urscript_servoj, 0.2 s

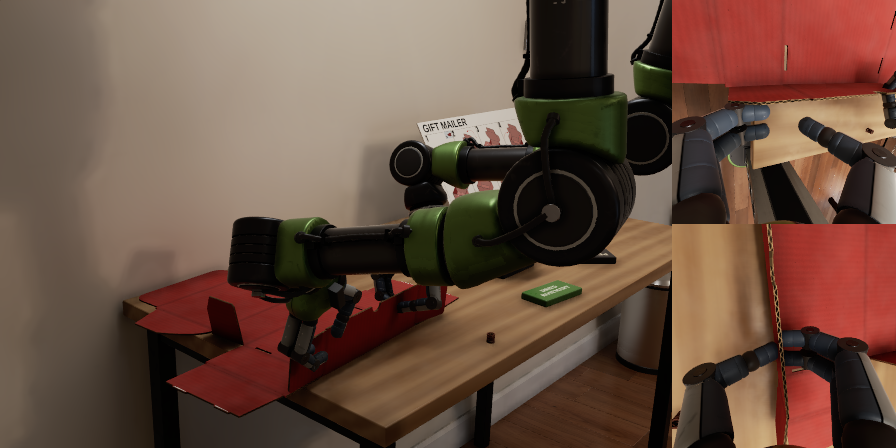R joints -13 3 80 20 -105 1, 445 -55 45, 23 36 -90, 96 8 27, 0, tips 0 -12 126, 12 2 129, -12 1 128. L joints 15 -13 91 63 -89 66, 396 143 64, 19 -37 -91, 2 -92 38, 28, tips 0 23 130, 12 -22 130, -12 -22 131. Torso joints 777. Base. Camera -264 811 501, 67 -69 -27, -72 -70 1
servoj([-0.2329, 0.0517, 1.3930, 0.3411, -1.8407, 0.0088]) # right
rq_move(255) # right
set_thumb([0.000, -0.012, 0.126]) # right
set_index([0.012, 0.002, 0.129]) # right
set_middle([-0.012, 0.001, 0.128]) # right
servoj([0.2556, -0.2274, 1.5954, 1.0999, -1.5484, 1.1594]) # left
rq_move(199) # left
set_thumb([0.000, 0.023, 0.130]) # left
set_index([0.012, -0.022, 0.130]) # left
set_middle([-0.012, -0.022, 0.131]) # left
set_torso([0.777])
set_base([0.000, 0.000, 0.0000])

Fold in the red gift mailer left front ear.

servoj([-0.2278, 0.0811, 1.3493, 0.3438, -1.8482, 0.0053]) # right
set_thumb([0.000, 0.002, 0.117]) # right
set_index([0.012, -0.011, 0.120]) # right
set_middle([-0.012, -0.010, 0.122]) # right
servoj([0.2877, -0.1068, 1.4528, 1.1740, -1.6032, 1.1187]) # left
set_middle([-0.012, -0.021, 0.130]) # left
set_base([0.000, 0.000, 0.0002])
